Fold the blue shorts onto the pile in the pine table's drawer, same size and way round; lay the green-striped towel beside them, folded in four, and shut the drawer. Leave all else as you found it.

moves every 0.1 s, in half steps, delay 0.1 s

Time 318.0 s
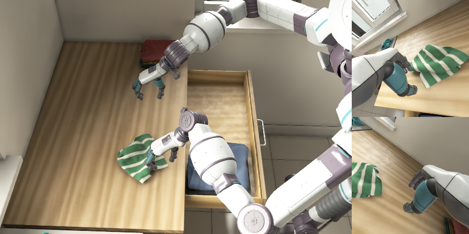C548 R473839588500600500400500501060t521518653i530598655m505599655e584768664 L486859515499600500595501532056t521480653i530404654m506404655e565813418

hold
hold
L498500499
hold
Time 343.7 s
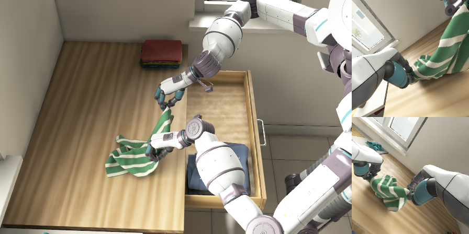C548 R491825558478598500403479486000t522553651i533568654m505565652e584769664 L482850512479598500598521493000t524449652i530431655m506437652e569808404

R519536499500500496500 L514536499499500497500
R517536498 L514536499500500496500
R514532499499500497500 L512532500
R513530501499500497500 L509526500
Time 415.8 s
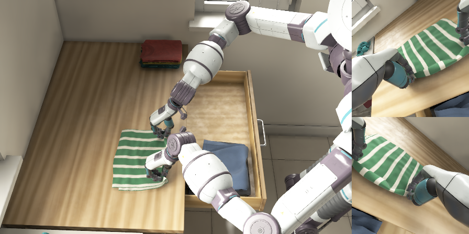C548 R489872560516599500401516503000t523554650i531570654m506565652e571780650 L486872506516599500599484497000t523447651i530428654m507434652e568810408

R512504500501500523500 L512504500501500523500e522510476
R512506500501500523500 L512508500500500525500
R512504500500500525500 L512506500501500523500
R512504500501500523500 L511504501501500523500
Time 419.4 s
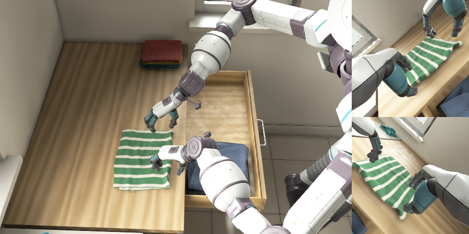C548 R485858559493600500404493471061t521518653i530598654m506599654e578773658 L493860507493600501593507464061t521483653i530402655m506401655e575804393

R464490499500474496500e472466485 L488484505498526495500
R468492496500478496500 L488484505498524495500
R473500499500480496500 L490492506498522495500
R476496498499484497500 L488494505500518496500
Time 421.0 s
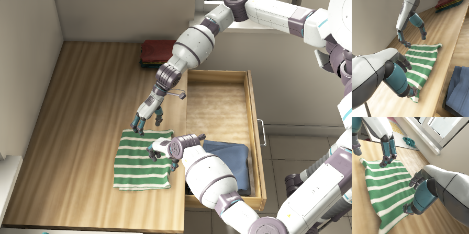C548 R471856556498600499421498438066t522515653i530601654m506601654e567763651 L489857512499600501573502432065t521485653i530399655m506399655e567794394

R472500485500476500500 L496504520500522500500e481486514
R473502483500474500500 L495504522500524500500
R473502483500474500500 L494502524500526500500
R472506480500474500500 L495506525500526500500
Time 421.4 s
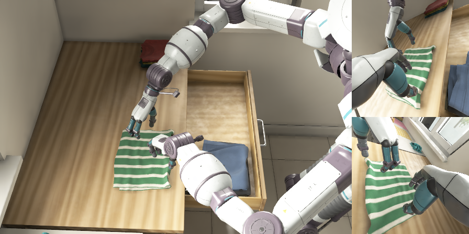C548 R466856553499600499433498426066t522515653i530601654m506601654e562762646 L488857516499600501561501421065t521485653i530399655m506399655e564791397

R472506480502474501500 L494504524500526500500
R471506477502472501500 L495506525501528498500
R474508477500472500500 L495508525501528498500
R475510475500472500500 L494510524500526500500
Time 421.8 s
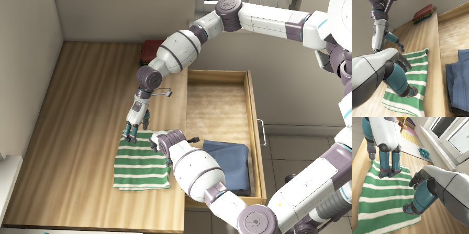C548 R460858548499600499448499414066t522515653i530601654m506601654e558767639 L487858521499600501544501410065t521485653i530399655m506399655e560790401

R479510472500472500500 L493508526500526500500
R480510473500472500500 L492510523500526500500
R485514473500474500500 L493510521500526500500
R485514473502476501500e475514450 L494514519500526500500
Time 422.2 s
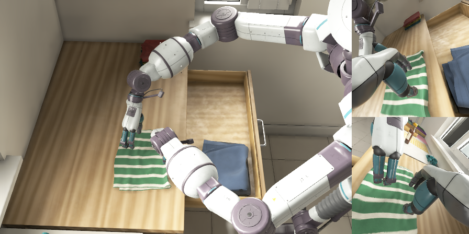C548 R456860543500600498466498406066t522515653i530601654m506601654e553774629 L486860526499600501527501404066t521485653i530399655m506399655e556791408

R488514473502476501500e475510450 L494512519500524500500
R488512475503476499500 L496512516498522499500
R494516478501478498500 L496512516498520499500
R494512478500480500500 L494510515500520500500
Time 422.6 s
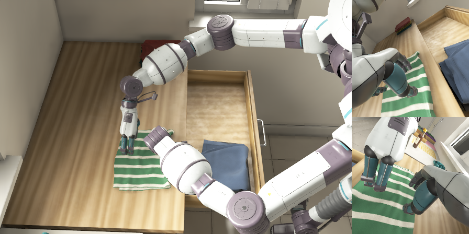C548 R454863538500600499483499402066t522515653i530601654m506601654e549777619 L485863530500600501511501401066t521485653i530399655m506399655e553793414

R495510481500482500500 L495510513500518500500e490500526
R496510482502486501500 L497510510500514500500
R499508486502488501500 L496506507500512500500
R500506491 L498506504500508500500
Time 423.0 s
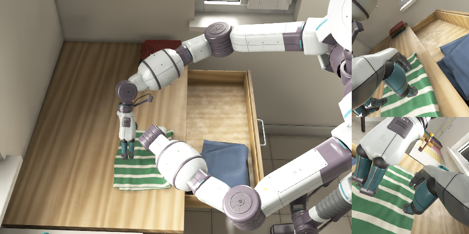C548 R453865534500600499494499400066t522515653i530601654m506601654e546780611 L484865532500600501499501400066t521485653i530399655m506399655e551793420

hold
L500500500
hold
hold
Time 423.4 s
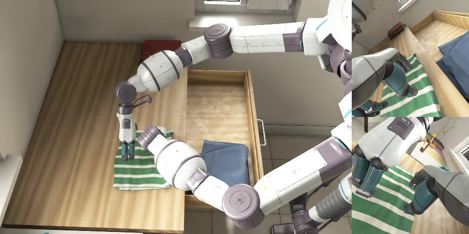C548 R453865533500600499496499400066t522515653i530601654m506601654e545780609 L484865533500600501496501400066t521485653i530399655m506399655e551794422

R500506500 L500506500
R500514500 L499512502
R500520500 L503520504
R499522502 L503522504
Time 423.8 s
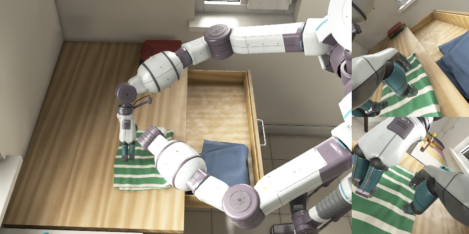C548 R453867533500600499496499400066t522515653i530601654m506601654e545781609 L484867533500600501496501400066t521485653i530399655m506399655e551794422

R499524502 L504524505
R500526500 L504524505
R501526498 L506524506
R500524500 L504522505
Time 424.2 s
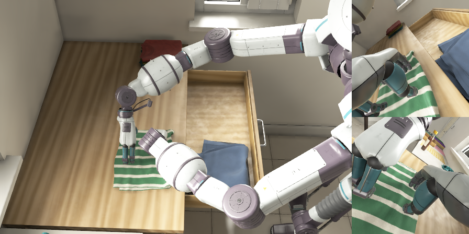C548 R453872534500600499496499400066t522515653i530601654m506601654e546784607 L485872534500600501496501400066t521485653i530399655m506399655e552797423

R499522502 L503520504
R499516502t500502500i500498500m500498500 L501516503t500498500i500502500m500502500
R501510498t500504500m500499500 Lt501496500m500501500
R501506498t500511500i500493500m500497500 L502506501t501489499i500506499m500503499
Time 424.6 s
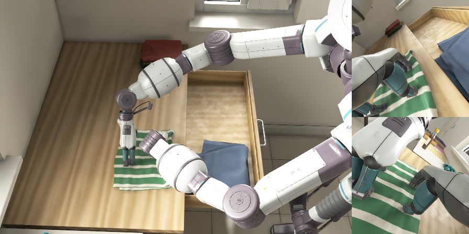C548 R453875534500600499496499400065t522515653i530600654m506600654e546786605 L485875535500600501496501400064t521485653i530400655m506400654e552799425

Rt501522497i500487499m500493499 Lt502479498i500512499m500506499
R499506497t503533494i500480497m501489498 Lt502469494i500519497m500511498
Rt502528493i500481496m500488498 L499504502t502472494i500518497m500512498
R498504499t501513497i500489498m500491499 L498502504t501486497m500509499
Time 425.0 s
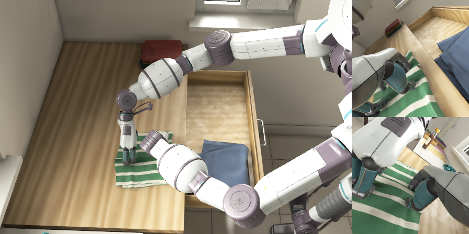C548 R453876533500600499496499400025t523542649i530583652m506591653e546786604 L485875535500600501496501400026t523459650i530416653m506409653e552799425

Rt499498502i500497501m500495501 Lt500501501i500503500m500506500
R499500497498500499500t499493504i500502502 L501500503t499507503i500499501m500502501
Rt499490503i500505501m500501501e496494498 Lt499509503i500496502m500499501
Rt499489503i500506502m500501501 Lt499512503i500494502m500498502
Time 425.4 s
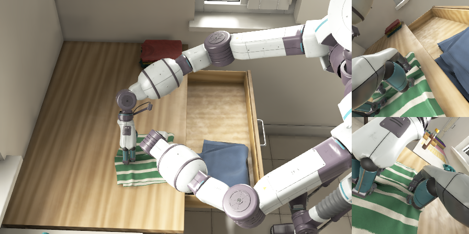C548 R453876533500600498496498400016t523544650i530578653m506584653e546787604 L485875535500600501496501400017t522456650i530421652m506416653e552799425

Rt499485503i500509502m500504502 L499502502t499515503i500491502m500496502
R499504497t499489503i500505502m500502502 Lt499511502i500495501m500499501
Rt499491502i500504501 L499504502t499509502i500497501
Rt500497501i500500501m500499500 Lt500503501i500501500m500501500e498496499
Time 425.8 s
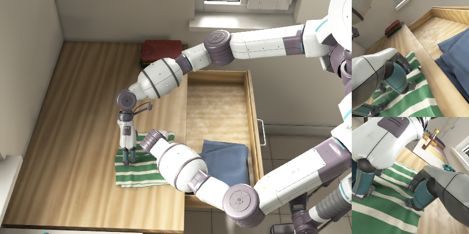C548 R453875532500600498496498400033t521533653i530586655m506586655e545786604 L485875536500600501496501400033t521467652i530414654m506414654e552799425

R498506499t500502500i500498500 L497506501503500499500t500498500
Rt501508499i500495499m500498499 L497506501t501489498i500506499m500503499
Rt501516496i500490497m500495498 L499506502t502478494i500513497m500507498
R498506499t502524493i500485496m500492498 Lt502476493i500514496m500508498
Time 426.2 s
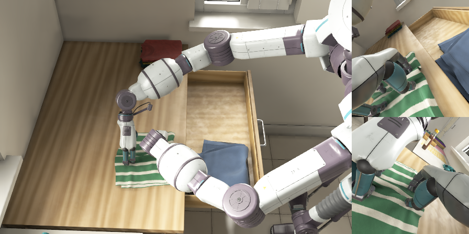C548 R453875532500600499496499400027t521536653i530582654m506585654e545786604 L485875536500600502496502400025t522462652i530418654m506416654e552799425

R499504497t503526490i500484494m500491497 Lt499507502i500497501m500500501
R499502497t502519493i500487496m500492498 L499500502t498513505i500495503m500500502
Rt502514495m500494499 L501500503t499511505i500497503m500501502
Rt502515494i499488496m500495499 Lt500501502i500502501m500503501
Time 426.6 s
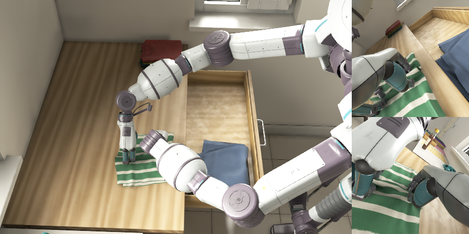C548 R453876532500600499496499400001t523553648i530573652m506576652e545786603 L485875536500600502496502400018t521459652i530421654m506420654e552799425

R499502497497500501500t502516493i499486495m500493498 Li500504500m500504500
Rt502517493 Lt501489497i500508498m500504499
Ri500485495m501493498 L501506503t503476492i500516495m500508497
R499502497t502518493i500485495 Lt504470488i499519493m501510496
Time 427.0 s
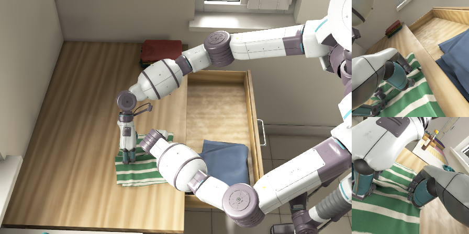C548 R453876531500600497496497400000t523554649i530573652m506574652e545786603 L485875536500600502496502400006t522453652i530428654m506425654e552799426

Ri500484495m500493498
Rt502519492i499484494 L499502502t503476489i499516493
Rt502520492i499483494m500492498 L501502503502500501500i500517493m500506497
R499504497t502521491
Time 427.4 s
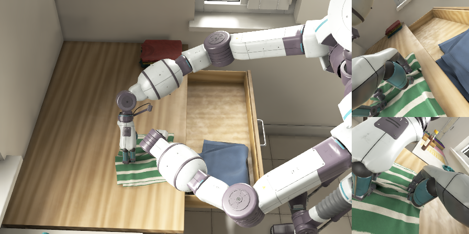C548 R453876531500600497496497400000t523553650i530572653m505573653e545786603 L485875537500600502496502400000t522449651i529429653m507429652e552799426

Ri499482493m501492497 L499502502t503476490i501518493
Rt502522491 Li500518493m500507498
Rt502522490
Ri500481493m500493497 Lt503475489i499519492
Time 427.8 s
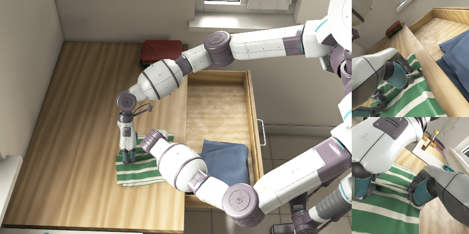C548 R453875531500600497496497400000t523553650i529572654m506572653e545786603 L485875537500600503496503400000t522449651i530429654m506430653e552800426

Rt502523490m500492497 L500502500m500507497
hold
hold
Rt502524489i500480492m501492497 Lm501507497
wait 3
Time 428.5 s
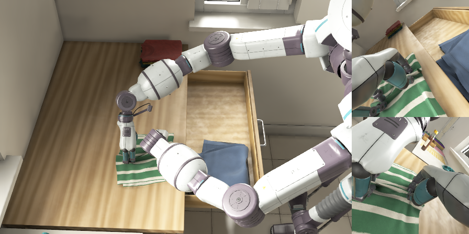C548 R453875530500600497496497400000t523553651i530572654m506570653e545786603 L485875537500600503496503400000t522449651i530429654m506431653e552800426

R501500503 L500496500
R501494503 L501490498t503474489
R500486504 L499484497
R498480504 L499480497i499520492
R501478503i499479492 L498478495
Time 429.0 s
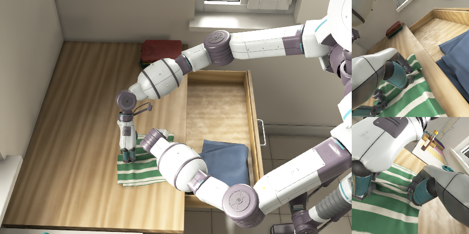C548 R453874531500600497496497400000t523554650i530572654m506566652e545786604 L485874537500600503496503400000t522449651i530429654m506431653e552799425

R501476503t502524489 L498476495
R502476505 L498476495m500508497
R500476504m500496498 L501476498i500521492
R500478504t502524489 L499478497e495484493
